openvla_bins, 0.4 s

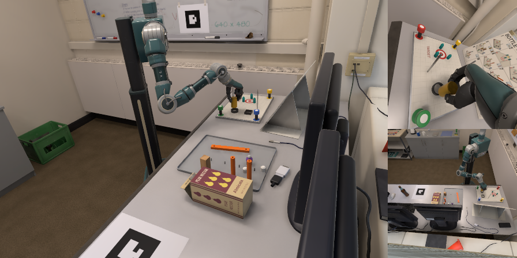R 232 -172 1450, 10 87 48, 89 -29 36, 28, tips 15 24 124, 24 67 125, 7 67 125, -10 43 56, -22 42 51. Base. Camera 1420, -10 -87 -49

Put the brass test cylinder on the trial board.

132 135 140 127 124 126 35 128 128 128 128 128 128 128 128 128 128 128 128 128 128 128 128 128 128
